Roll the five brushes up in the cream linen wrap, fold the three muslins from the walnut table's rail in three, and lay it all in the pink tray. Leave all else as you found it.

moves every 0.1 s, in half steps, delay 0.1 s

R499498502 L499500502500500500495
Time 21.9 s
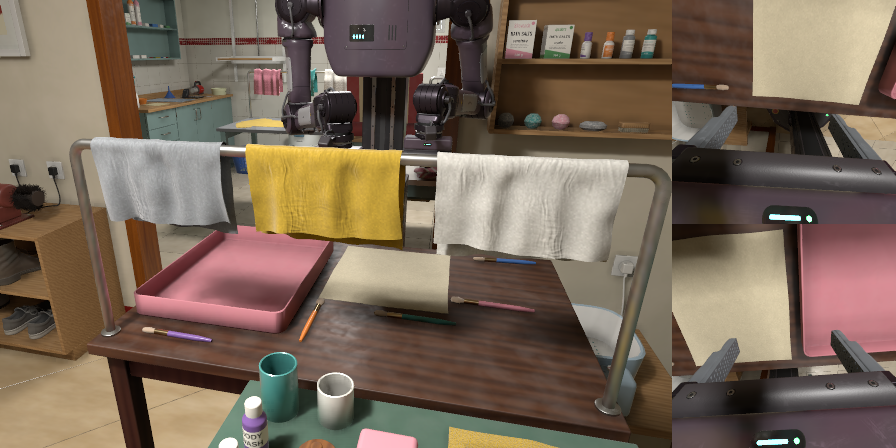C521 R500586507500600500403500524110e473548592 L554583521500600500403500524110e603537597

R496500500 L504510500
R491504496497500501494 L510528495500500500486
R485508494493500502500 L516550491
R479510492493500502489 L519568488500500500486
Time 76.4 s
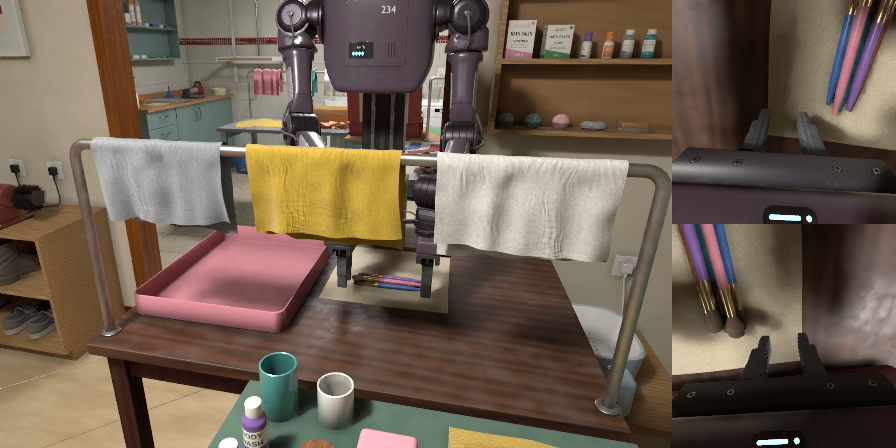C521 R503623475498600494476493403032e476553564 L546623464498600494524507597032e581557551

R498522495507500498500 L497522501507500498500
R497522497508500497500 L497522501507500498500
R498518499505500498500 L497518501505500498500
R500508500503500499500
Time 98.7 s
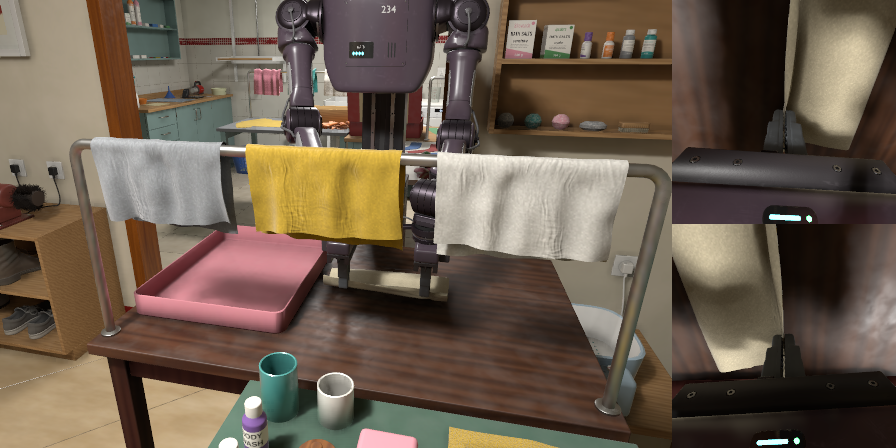C521 R503624474501600507476507403002e477547553 L545623464502600506524493597002e576555544

hold
hold
R500508500 L498508499
R499516497 L499516497
R497518497 L500518496
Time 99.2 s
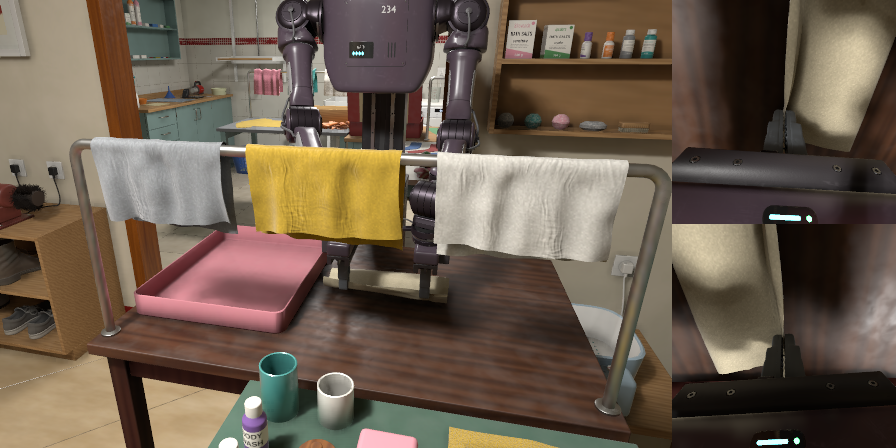C521 R503625474501600507476507403002e477547553 L545625463502600507524493597002e576554543

R497516497 L499516497
R498510499 L498508499
R499500502500500500500
hold
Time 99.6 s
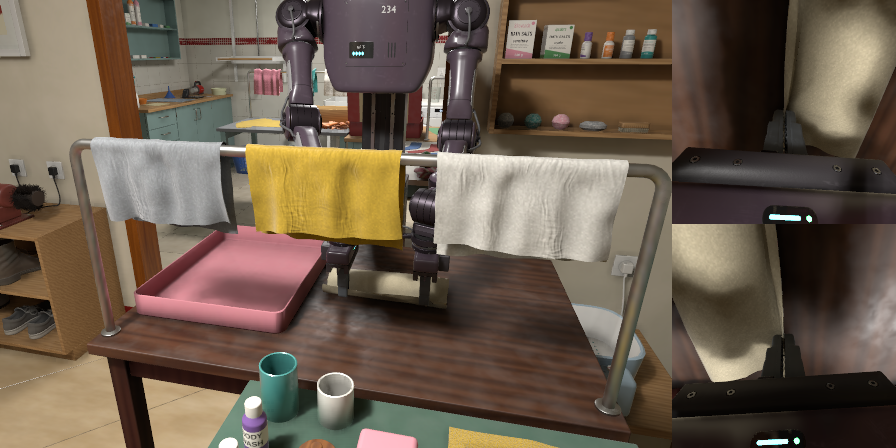C521 R502628473501600507476507403002e477545550 L545628462502600507524493597002e577554541

hold
hold
R499500504500500500516 L499500502500500500516
hold
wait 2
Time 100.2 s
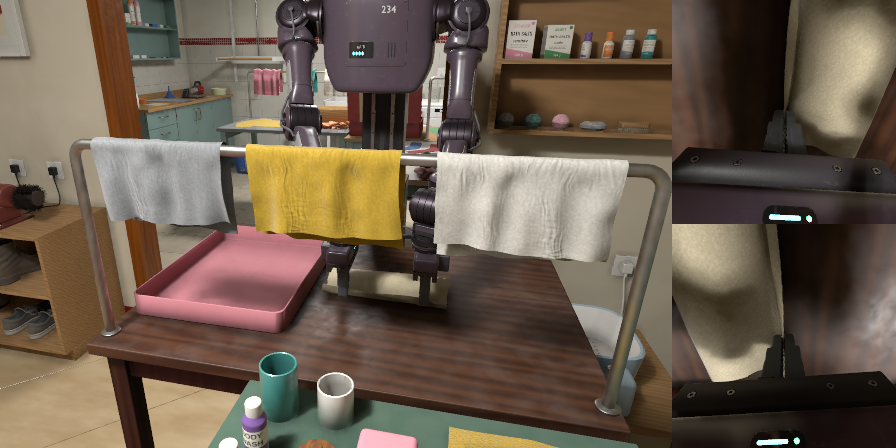C521 R502628473501600507476507403009e477545550 L545628462502600507524493597002e577554541

hold
hold
hold
hold
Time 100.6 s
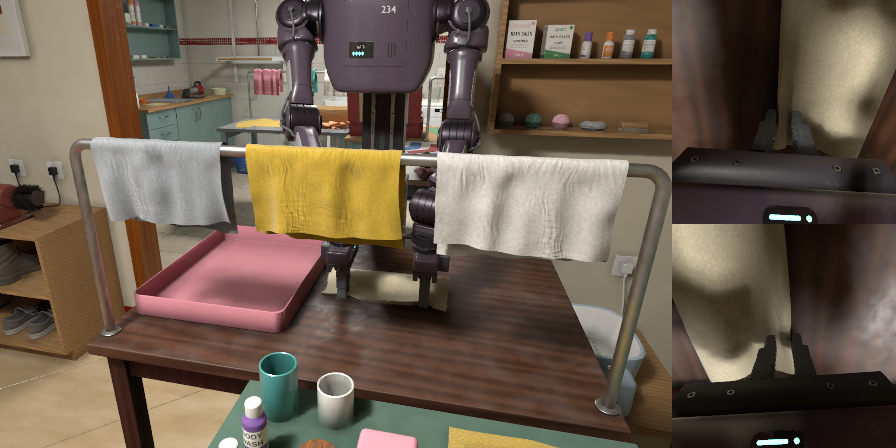C521 R502628473501600507476507403018e477545550 L545628462502600507524493597018e577554541

hold
hold
R498492493496500500500 L498496495497500501500
R496488483491500501500 L495492485493500502500
R493486474489500502500 L494490476489500502500
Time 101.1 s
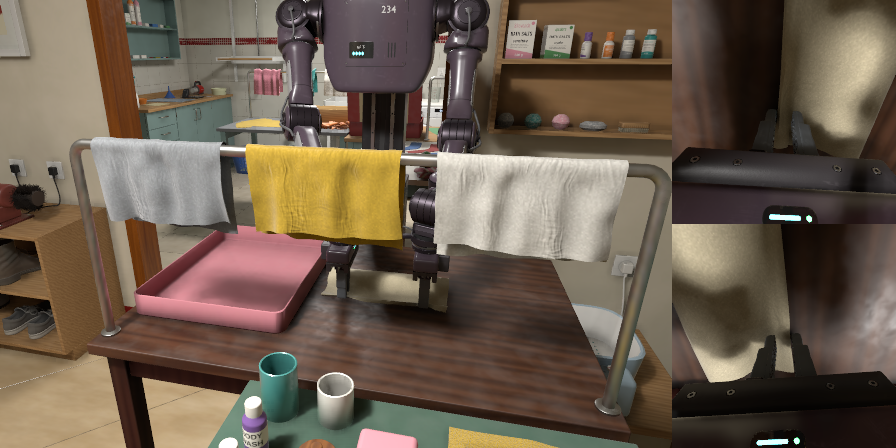C521 R502627471501600505476505403018e477545550 L545628461501600505524495597018e576554541

R492484471484500503500 L494490472486500503500
R492484471481500504500 L492490469484500503500
R492482476483500504500 L493486474483500504500
R495468485486500503500 L496476483485500505500
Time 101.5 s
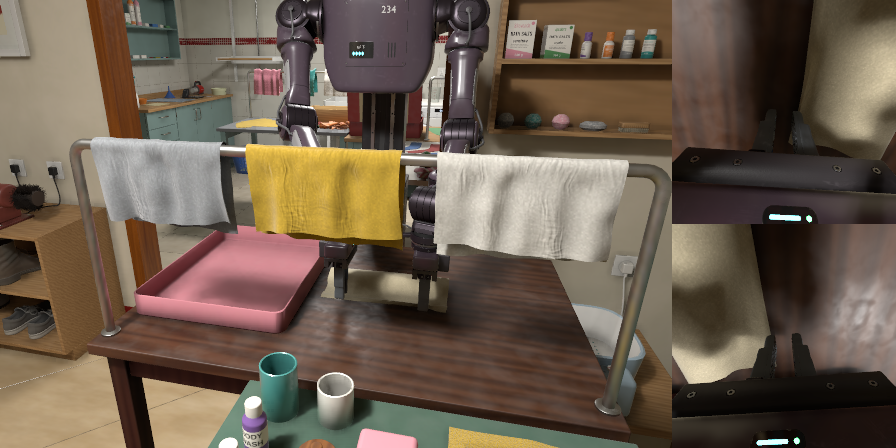C521 R501624465498600493476493403018e474545550 L543626455499600494524506597018e578553540

R496454500486500503500 L496466494488500504500
R494450511489500502500 L497458503489500502500
R489454517490500503504 L498456510491500501509
R477464526493500502500 L496466522
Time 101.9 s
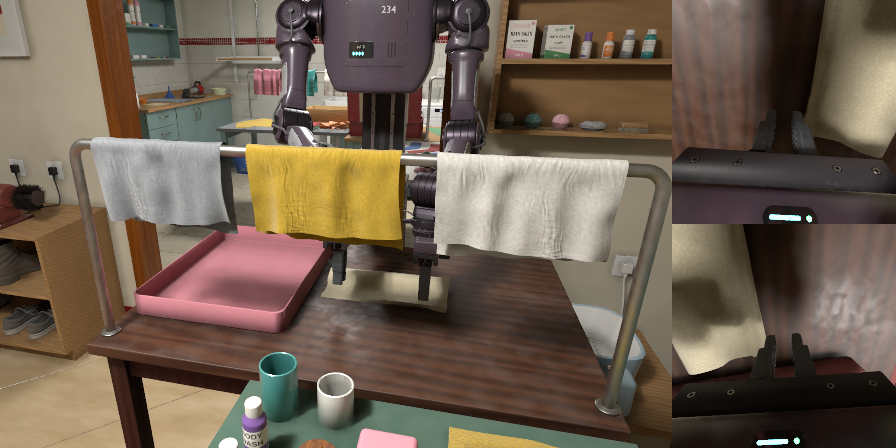C521 R500615464496599483476483404018e471548556 L543618453496599485524515596018e580555543

R470474534495500502508 L492478531503500499521
R465478536495500502500 L488486543505500498500
R465476536493500502503 L488490549507500498526
R464476538493500502500 L487492551507500498500
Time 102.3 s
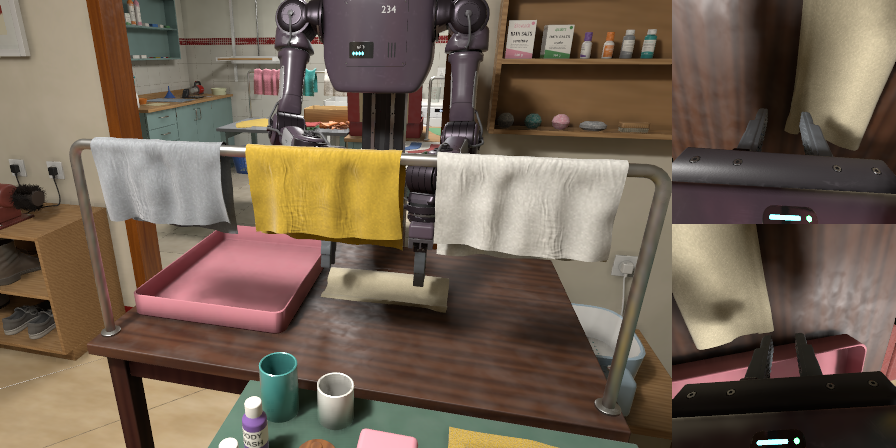C521 R493609471495598479476478405029e466553565 L541614461497599487524514596045e581556549

R464478538493500502500 L487492551507500498510
R465480536 L485496550507500498500
R461480535496500500500 L484498547507500498507
R461482535495500502500 L484504547507500498500
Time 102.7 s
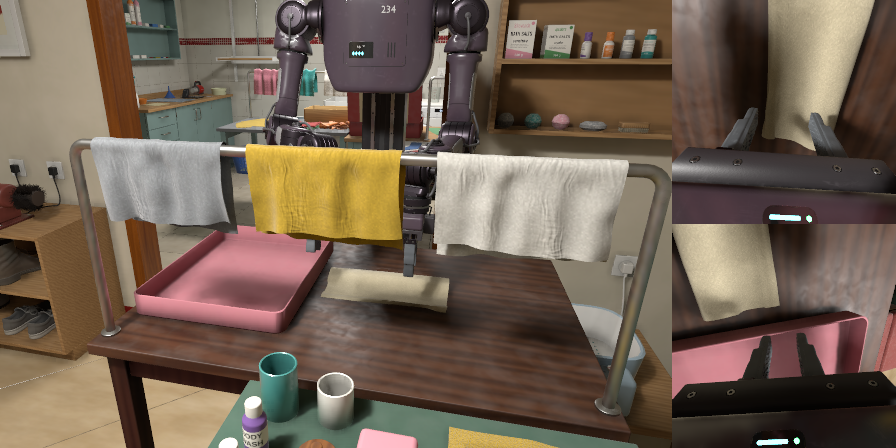C521 R485604479494596474477473407029e462555576 L538613472498600492524508597067e581557555

R461484536495500502500 L480506546507500498506
R461482536495500502500 L479508545507500498500
R461482535495500502500 L479508543504500500504
R468484528496500500500 L483510539504500500500
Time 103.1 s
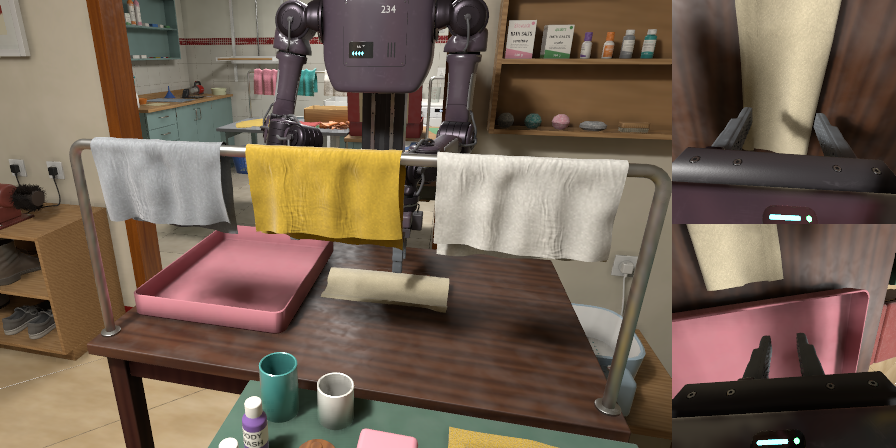C521 R476600487492595470477469408029e459556587 L533614481499600497524503597078e581558560

R474488524496500500500 L486508531504500500500
R483492517 L489504524
R489494513497500501500 L494502517503500499500
L499502508
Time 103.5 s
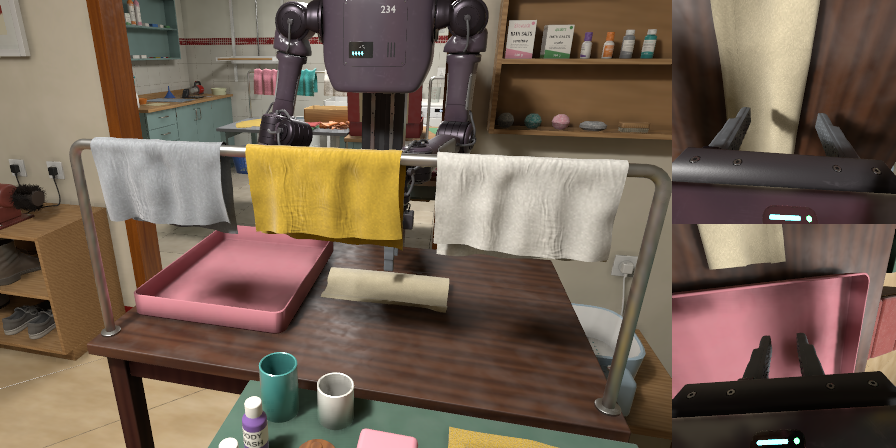C521 R471598492492594467477466409029e458556594 L530616488500600499524501597078e581558562

R499498504 L501500503500500500503
hold
hold
hold
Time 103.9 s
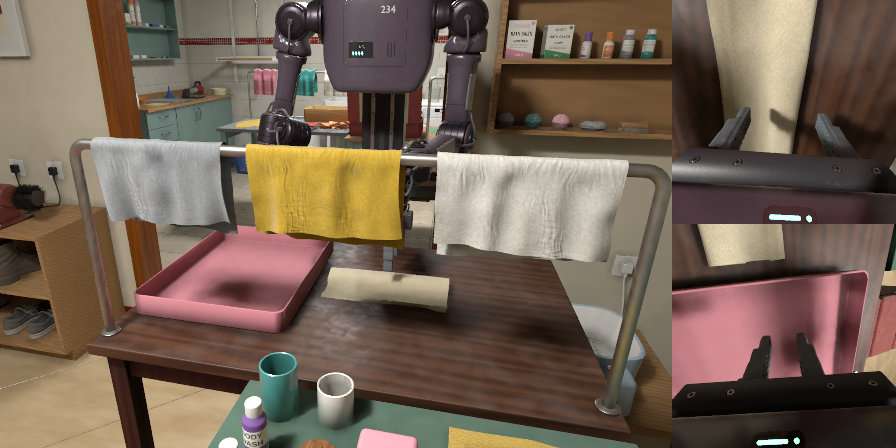C521 R470597492492594467477466409029e458556595 L530616488500600500524500597081e581558562

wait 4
R504500501
hold
R502498501
hold
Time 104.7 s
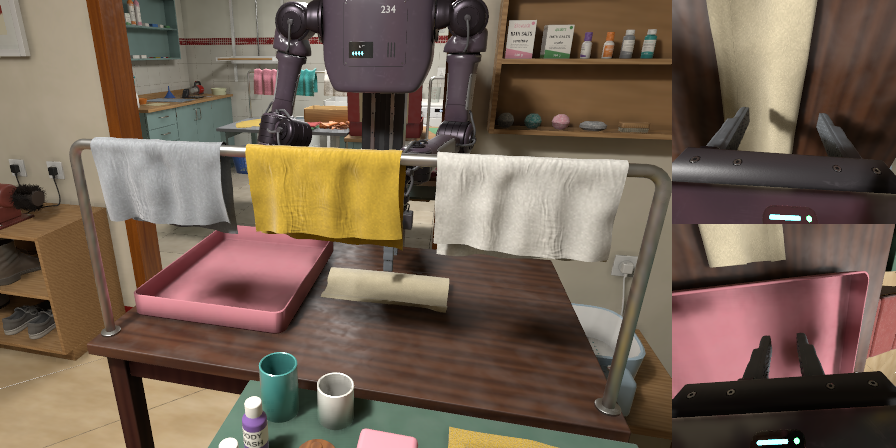C521 R470598492492594467477466409029e457556595 L530616488500600500524500597081e581558562

hold
L502506501
L502514501
L502522501
L499528502500500500497
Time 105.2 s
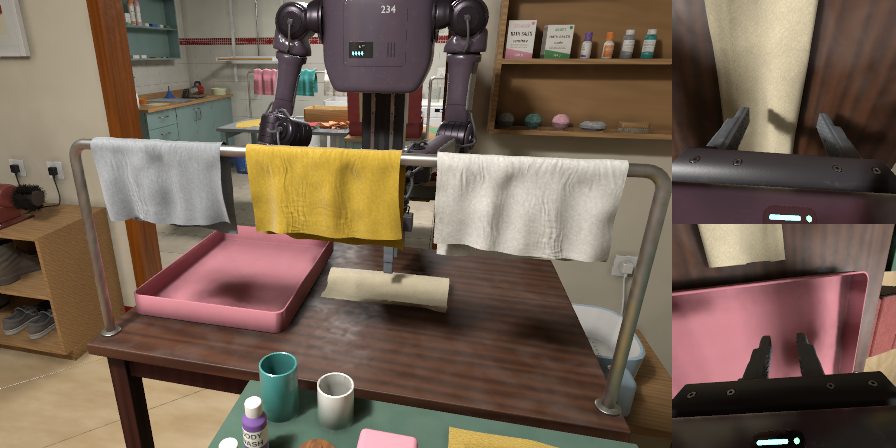C521 R470598492492594467477466409029e457556595 L530618488500600500524500597081e581558562

L501534503
L501534503
L501530503
L500524500
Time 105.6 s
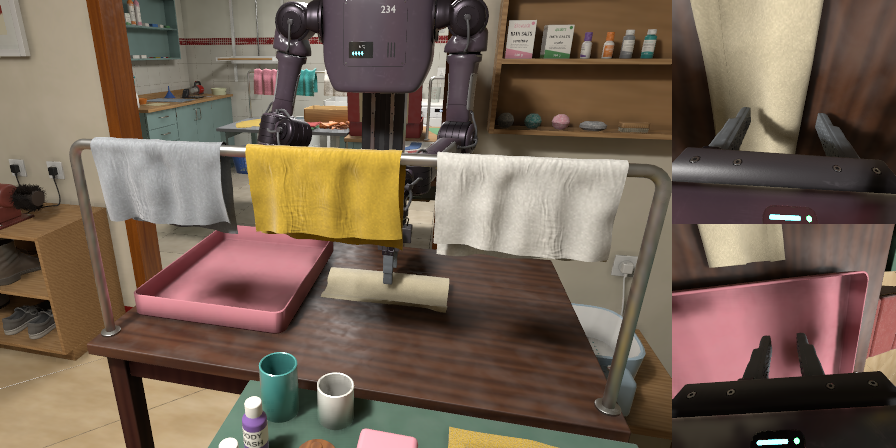C521 R470598492492594467477466409029e457556595 L530625488501600500524500597078e582558561

L500518500
L499510502
L501504503
hold
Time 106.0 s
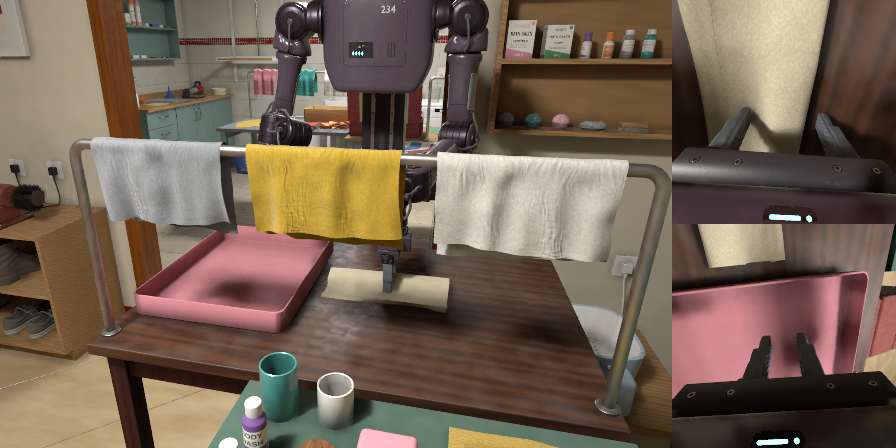C521 R470598492492594467477466409029e457556595 L530629488501600500524500597078e582558559

hold
hold
L499498502500500500497
hold
hold
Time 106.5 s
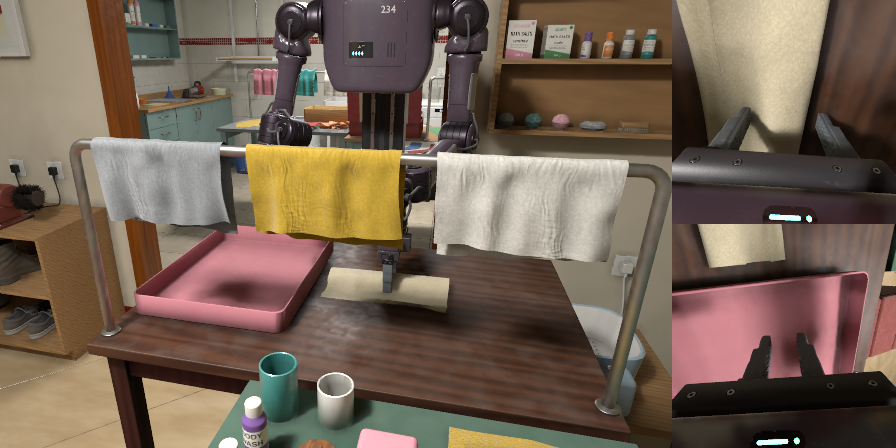C521 R470598492492594467477466409029e457556595 L530630488500600500524500597078e582558559

hold
hold
L502500501499500502497
hold
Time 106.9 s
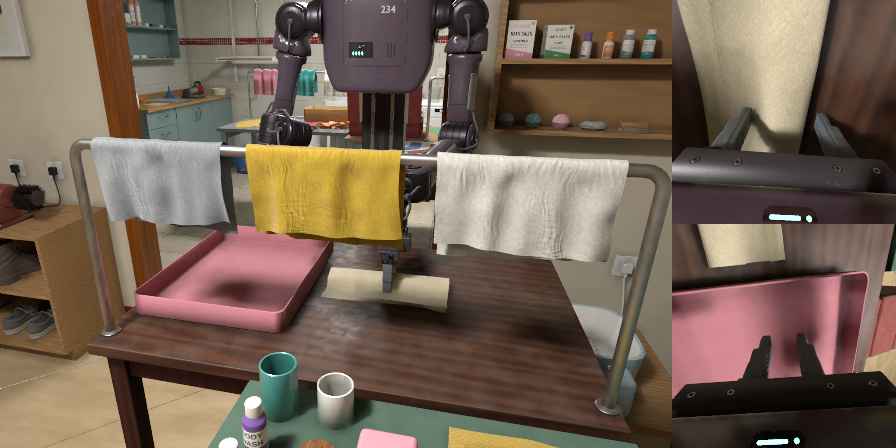C521 R470598492492594467477466409029e457556595 L530630488500600500524500597072e582558559

L501498503500500500497
hold
L502498501500500500497
L502500501
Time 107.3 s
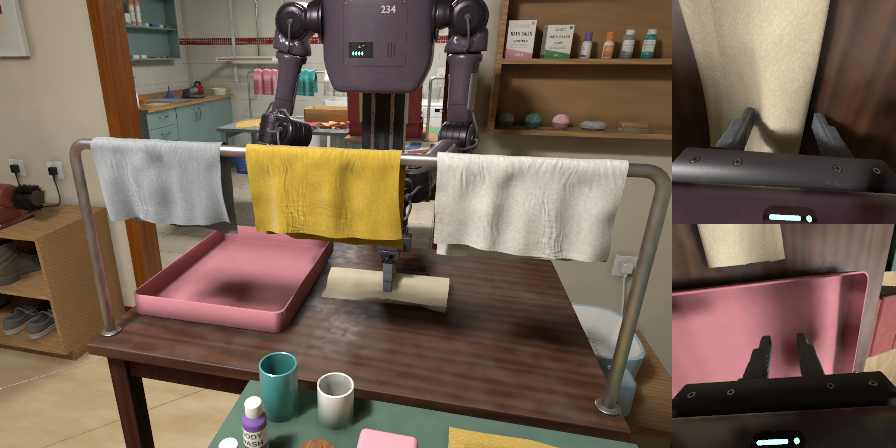C521 R470598492492594467477466409029e457556595 L530630488500600500524500597066e582558560

L499500502500500500497
hold
L501498503498500499497
hold
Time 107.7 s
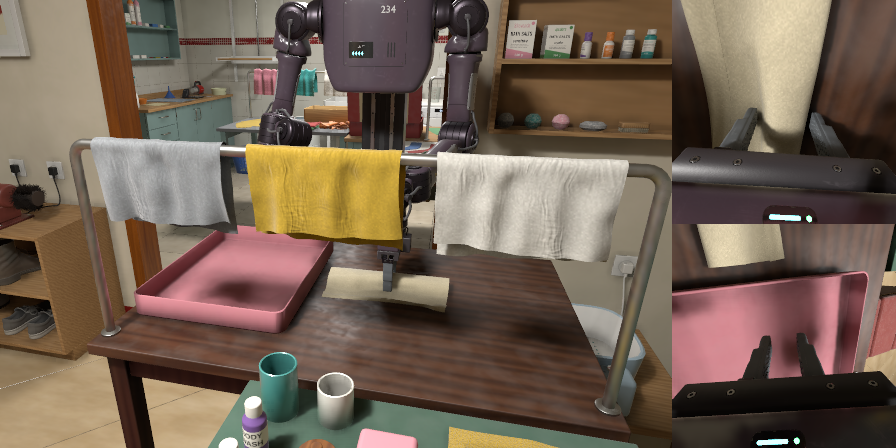C521 R470598492492594467477466409029e457556595 L530630488500600500524500597060e582558560

L502500501500500500500
L502500501
L501498503500500500497
L501498503
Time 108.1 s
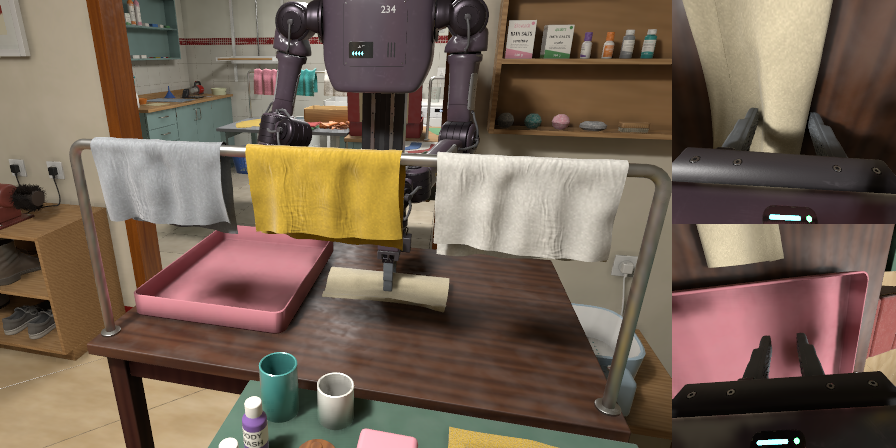C521 R470598492492594467477466409029e457556595 L530630488500600500524500597057e583558559

L501498503500500500497
hold
L500500500500500500497
L500500500
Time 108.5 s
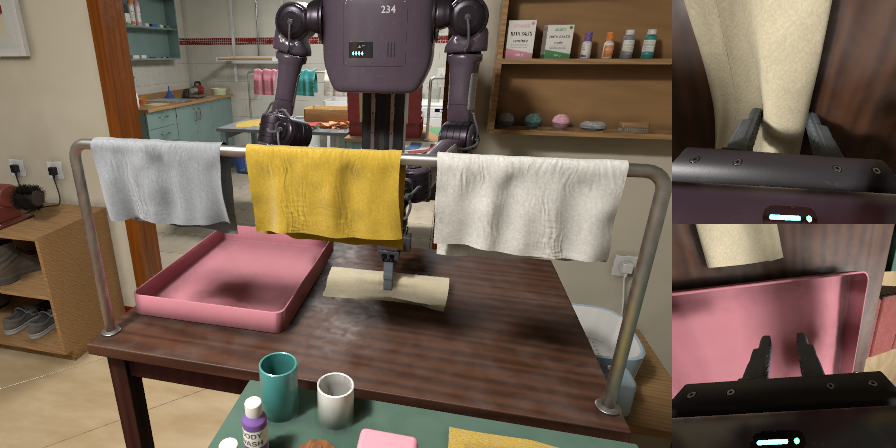C521 R470598492492594467477466409029e457556595 L530630488500600500524500597051e583558560

L501498503500500500497
L501498503
hold
hold
L501498503499500502497
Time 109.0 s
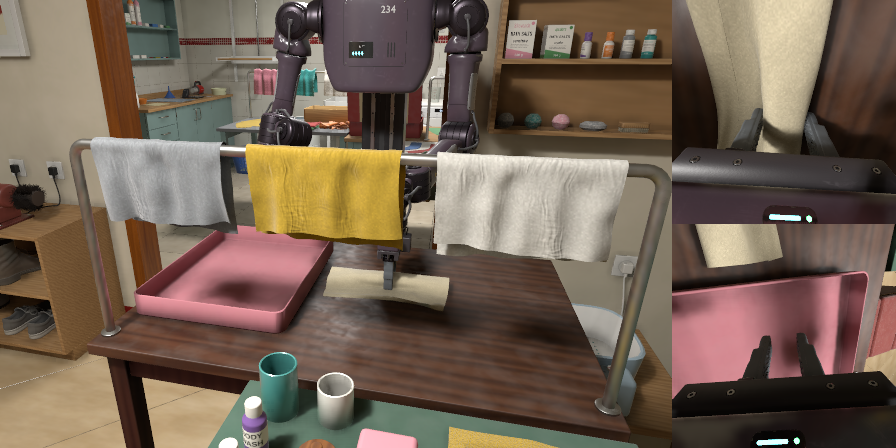C521 R470598492492594467477466409029e457556595 L530630488501600500524500597048e583558559

hold
L501500503500500500497
L500500500
L500498500500500500497
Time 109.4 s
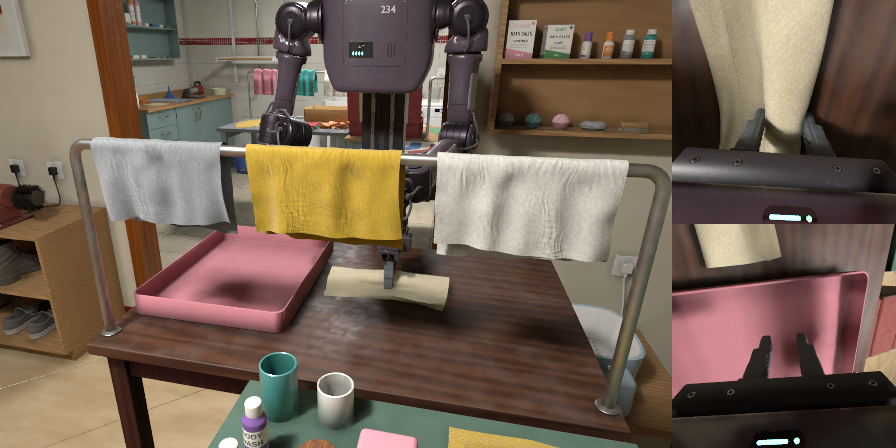C521 R470598492492594467477466409029e457556595 L530630488500600500524500597042e583558560

hold
hold
L501500503500500500497
hold
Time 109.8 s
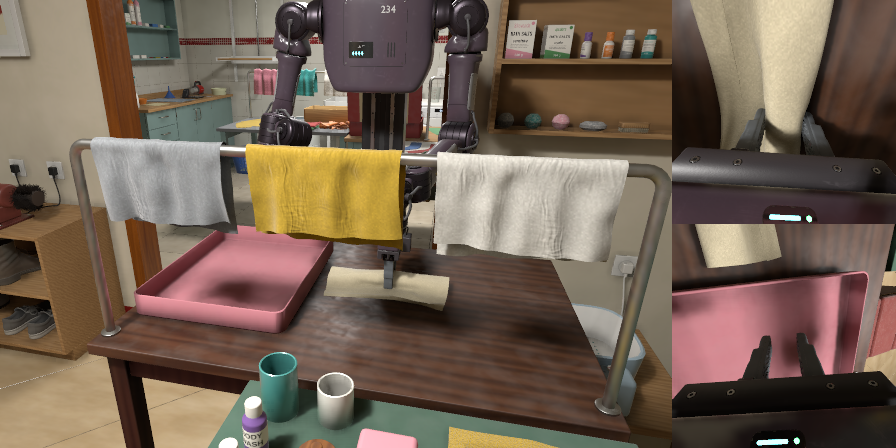C521 R470598492492594467477466409029e457556595 L530629488500600500524500597041e582558560

hold
hold
hold
hold
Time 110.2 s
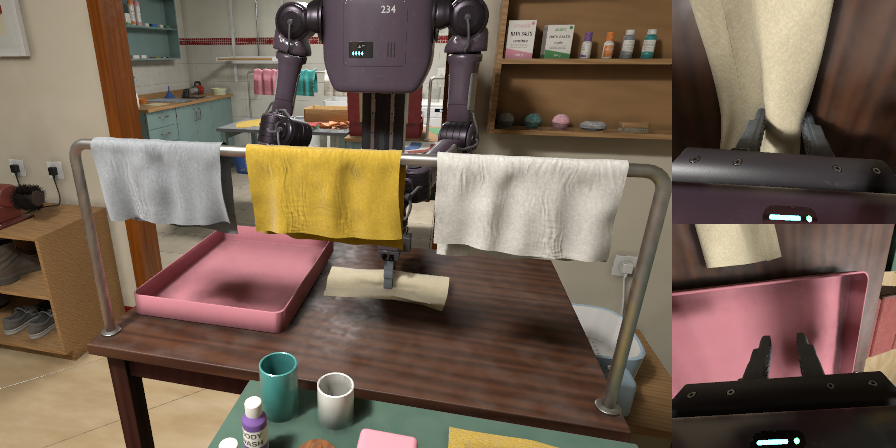C521 R470598492492594467477466409029e457556595 L530630488500600500524500597041e582558560

hold
hold
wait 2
L500488500497500501500
L500476500493500502500
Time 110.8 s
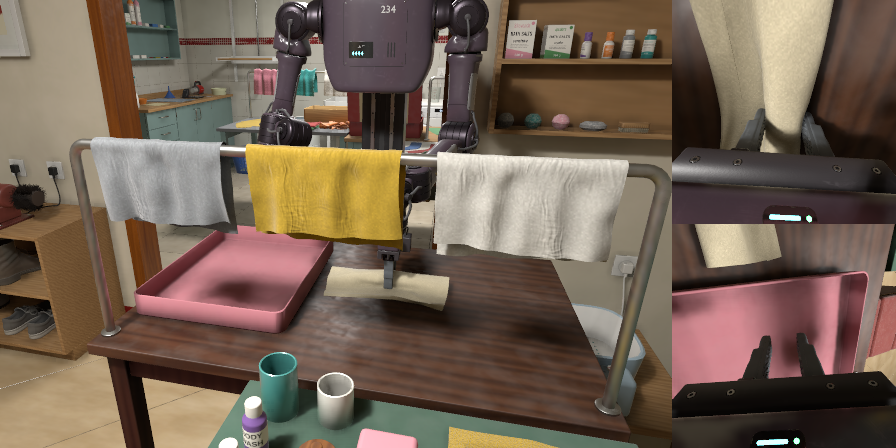C521 R470598492492594467477466409029e457556595 L530629488500600500524500597041e582558560

L500466500489500502500
L499458497488500504500
L498460493486500503497
L498466489481500504500
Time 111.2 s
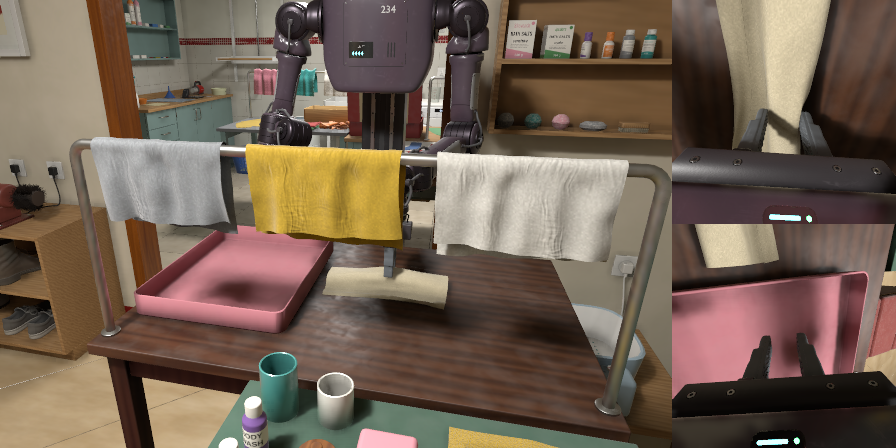C521 R470597492492594467477466409029e457556595 L529621487498600491524509597038e586558562

L498472489481500506500
L498480493485500505500e523498502
L499492497493500502497e506498502
L500498500e499500497
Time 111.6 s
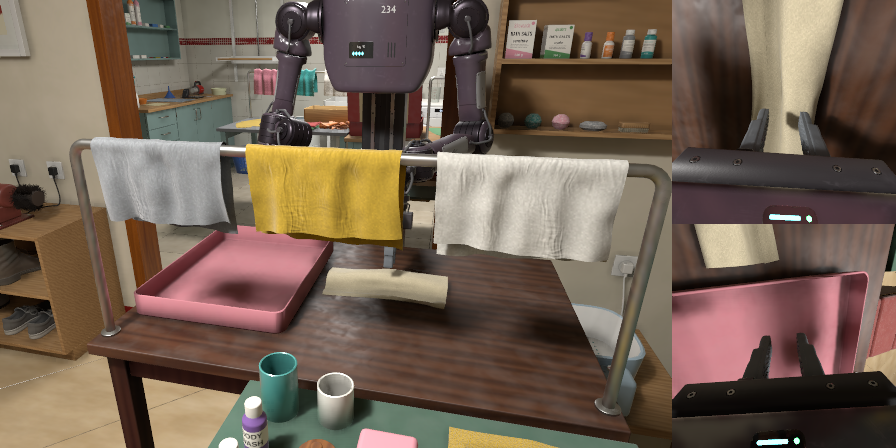C521 R470598492492594467477466409029e457556595 L529616485495598480524521595032e593557562

L500498500500500500497
L502498501
L501498503500500500497
L501500503
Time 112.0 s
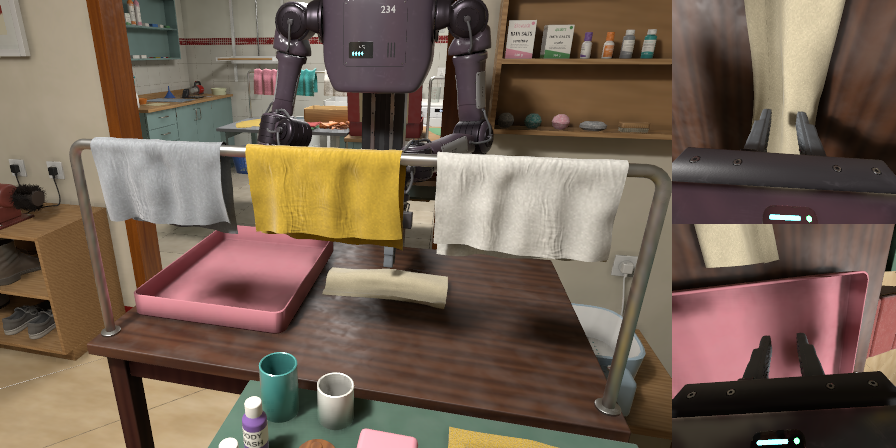C521 R470598492492594467477466409029e457556595 L529616485495598479524521595026e593557563

L502500501500500500497
hold
L499498502500500500497
hold
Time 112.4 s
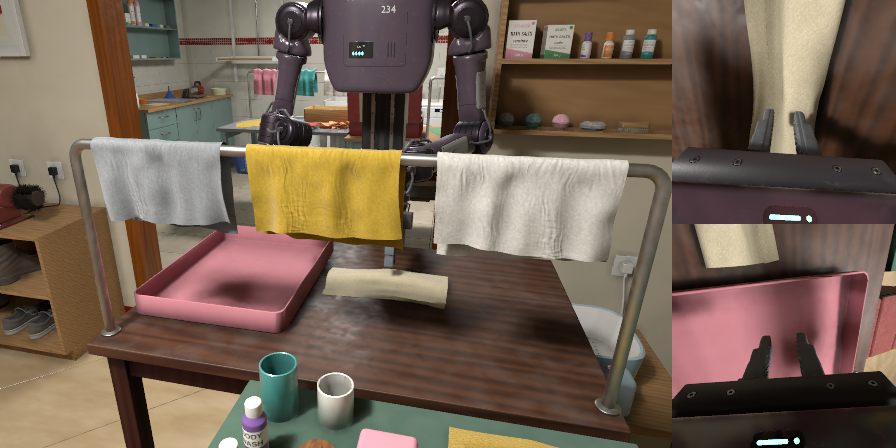C521 R470598492492594467477466409029e457556595 L529616485495598480524521595020e593557562

hold
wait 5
L501500503503500499512
L502500505507500498535
L502500505509500499500
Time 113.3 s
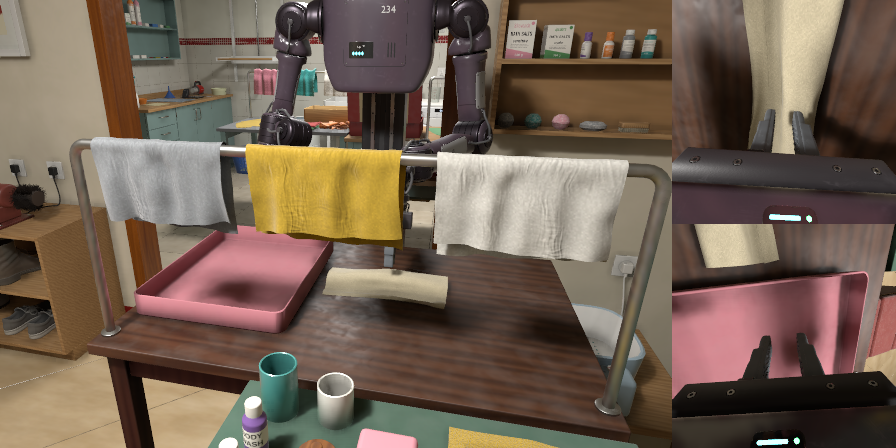C521 R470598492492594467477466409029e457556595 L529616485496598481524519595020e593557562

L502502507511500498540
L502504507512500496540
L502504507514500497540
L503512508514500497540
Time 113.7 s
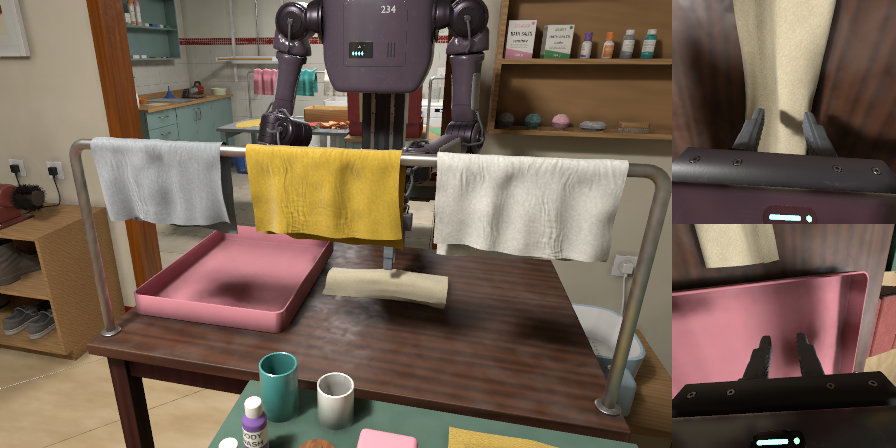C521 R470598492492594467477466409029e457556595 L529617486498599490524510597053e587558563

L503522508514500497528
L502530505510500497500
L500534504505500498500
L503534503503500499500
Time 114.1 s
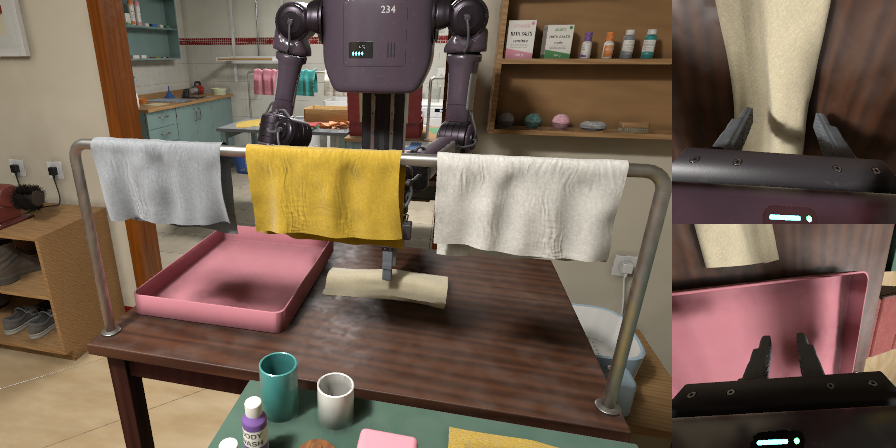C521 R470598492492594467477466409029e457556595 L529623487500600499524501597080e582558561

L501528503
L501520503
L502512501
hold
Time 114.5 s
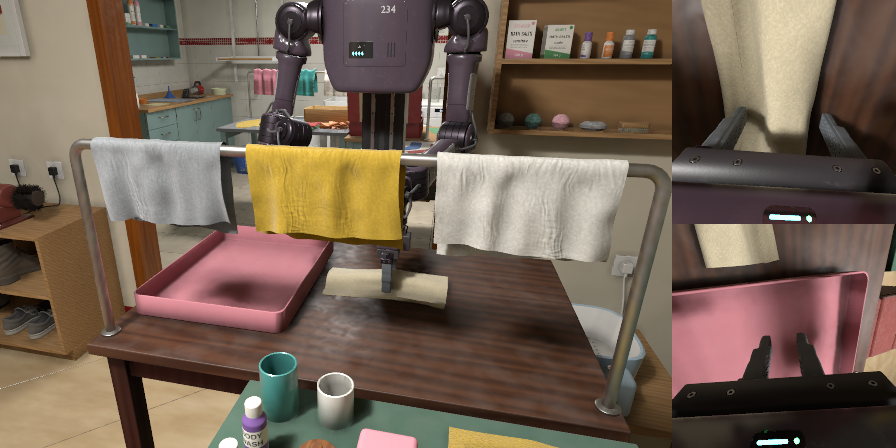C521 R470598492492594467477466409029e457556595 L530629487500600500524500597087e581558560

L500500500
hold
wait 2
L501500503
L501502503
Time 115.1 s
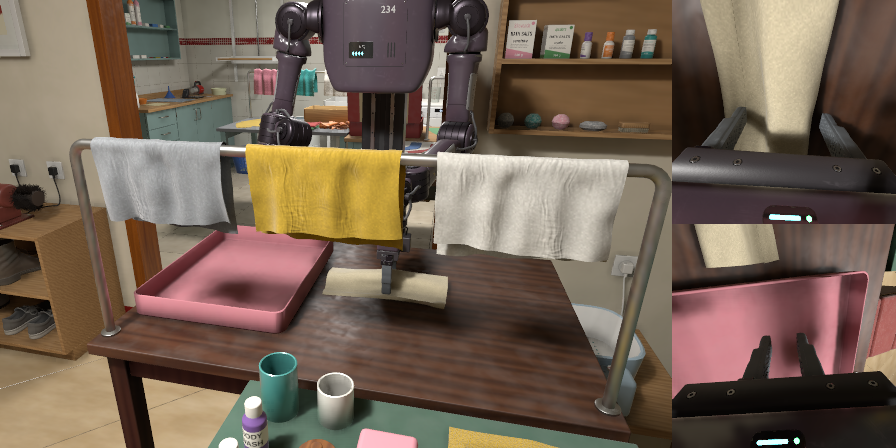C521 R470598492492594467477466409029e457556595 L529629487500600500524500597087e581558560

hold
hold
L501500503
L501502503500500500493
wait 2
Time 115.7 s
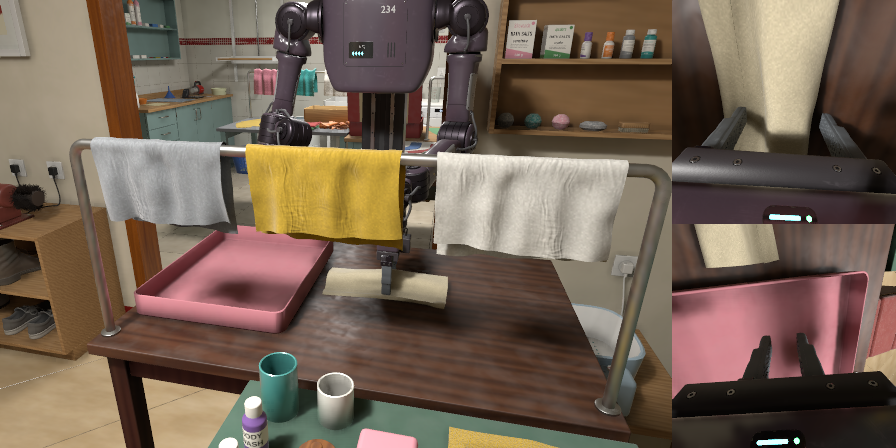C521 R470598492492594467477466409029e457556595 L529630487500600500524500597087e582558559

hold
L501500503500500500493
hold
L501500503502500501492
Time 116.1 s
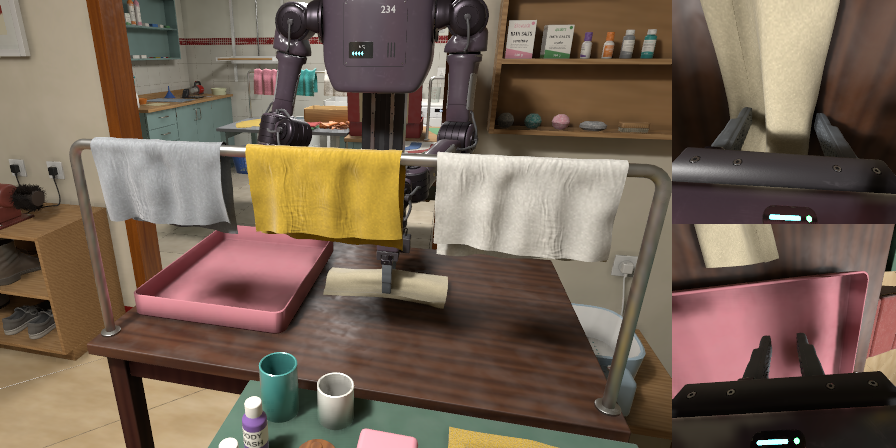C521 R470598492492594467477466409029e457556595 L529630487500600499524501597074e582558560

hold
L501502503500500500493
L503502503
L502502505501500498493
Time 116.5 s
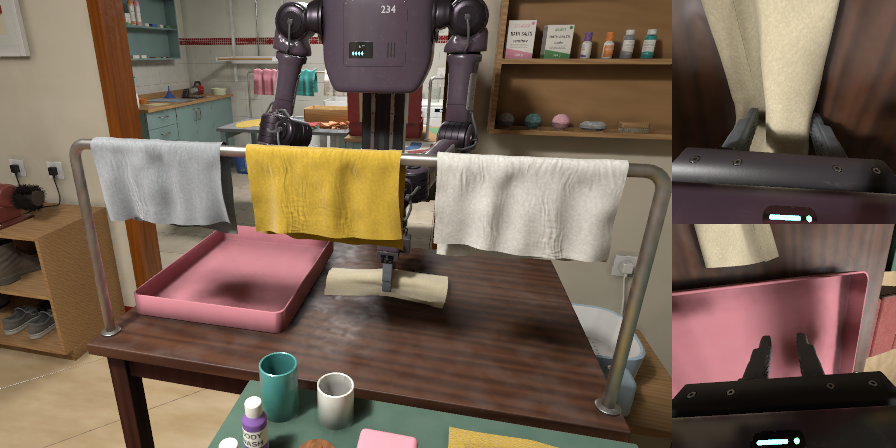C521 R470598492492594467477466409029e457556595 L529630487499600499524501597059e582558560

hold
L501502503502500501497
hold
L503502503500500500493
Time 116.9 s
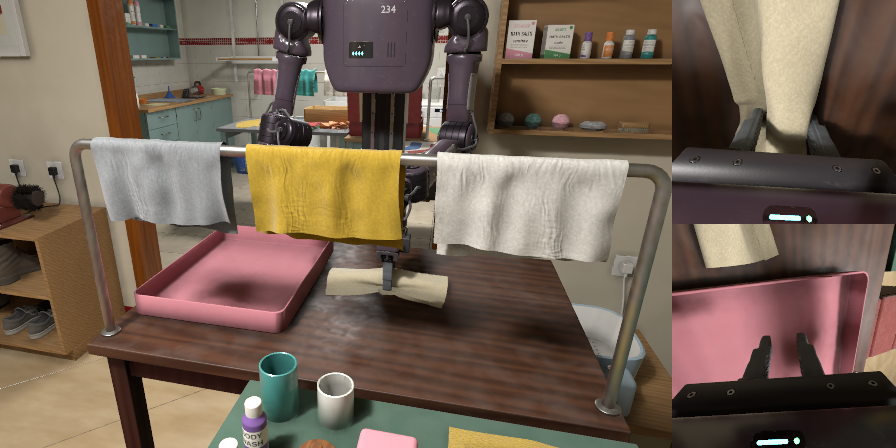C521 R470598492492594467477466409029e457556595 L529630487500600499524501597049e582558560

hold
hold
hold
L501502503503500499493
